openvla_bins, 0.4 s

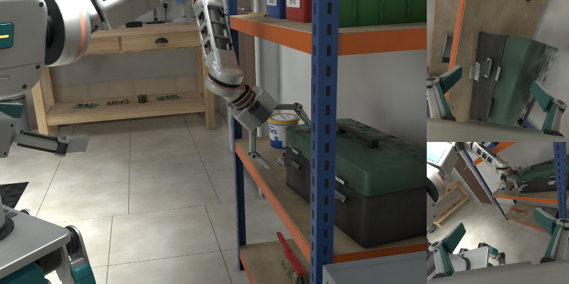R -271 -26 807, 45 -4 89, 84 37 -40, 144. L 201 10 1272, 67 63 40, 69 -73 0, 144. Camera 551, -5 -95 -30

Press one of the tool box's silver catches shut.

128 128 128 128 128 128 255 146 119 131 126 126 131 205
